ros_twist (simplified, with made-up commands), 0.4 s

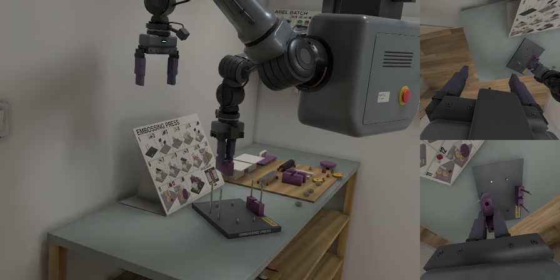R 399 58 1051, 0 -1 -100, -22 -98 1, 19. L 432 315 1300, 0 0 -100, 0 -100 0, 94. Base. Camera -666 1095 1459, 72 -65 -23, -66 -75 8

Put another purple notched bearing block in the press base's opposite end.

right_twist: {linear: {x: -0.009, y: 0.070, z: -0.046}, angular: {x: 0.00, y: 0.00, z: -0.08}}
right_gripper: {position: 0.000}
left_twist: {linear: {x: 0.000, y: 0.000, z: 0.000}, angular: {x: 0.00, y: 0.00, z: 0.00}}
left_gripper: {position: 0.094}
cmd_vel: {linear: {x: 0.000, y: 0.000}, angular: {z: 0.000}}
